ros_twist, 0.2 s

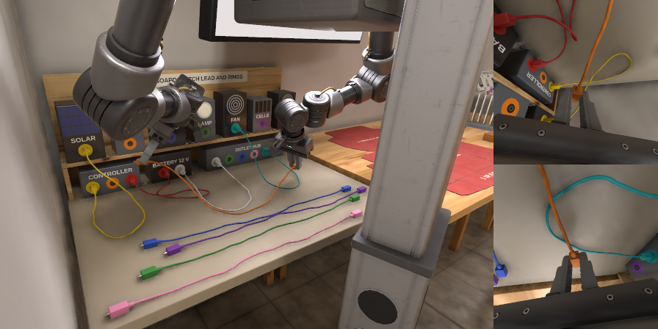R 265 -300 63, 11 -46 -88, 99 6 10, 14. L 510 96 140, 34 47 -82, -72 69 9, 14. Base. Camera -172 534 437, 56 -73 -38, -79 -61 2

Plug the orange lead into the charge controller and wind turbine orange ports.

right_twist: {linear: {x: 0.000, y: 0.056, z: 0.016}, angular: {x: 0.21, y: -0.07, z: 0.30}}
right_gripper: {position: 0.000}
left_twist: {linear: {x: -0.034, y: 0.010, z: -0.027}, angular: {x: -0.12, y: 0.24, z: -0.41}}
left_gripper: {position: 0.000}
cmd_vel: {linear: {x: 0.000, y: 0.000}, angular: {z: 0.00}}
